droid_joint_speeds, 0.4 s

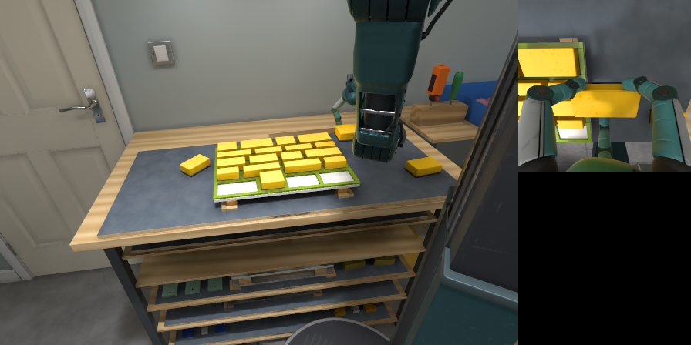R joints 87 22 104 50 -111 110, 196 -413 1005, 10 -12 -99, -99 -10 -9, 67, tips 0 -40 152, 34 20 152, -41 23 153. Torso joints 769. Base. Camera 12 450 1404, 45 -70 -55, -86 -50 -5

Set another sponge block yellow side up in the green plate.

[-0.52, -0.60, 0.89, -0.23, 0.29, 0.61, 0.64, 0.000, 0.000, 0.000, 0.000, 0.000, 0.000, 0.000, 0.000, 0.000, 0.000, 0.000, 0.000, 0.000]
